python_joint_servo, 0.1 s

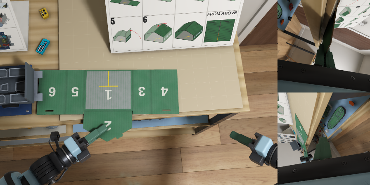R joints 13 37 46 108 -92 87 -147, 398 -497 32, 62 51 -60, -43 -42 -80, 0. L joints 74 25 -73 98 -134 8 -78, 517 -99 24, 39 -91 -13, 21 -5 98, 2. Torso joints 361. Base. Camera 380 -163 991, 23 -8 -97, -24 -97 2
right.servo_j([0.231, 0.640, 0.808, 1.885, -1.598, 1.514, -2.561])
right.gripper.move(0.000)
left.servo_j([1.293, 0.432, -1.279, 1.716, -2.332, 0.137, -1.365])
left.gripper.move(0.002)
torso.move(0.361)
base.move(0.000, 0.000, 0.000)

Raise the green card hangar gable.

left.servo_j([1.303, 0.380, -1.220, 1.755, -2.284, 0.345, -1.271])
left.gripper.move(0.000)
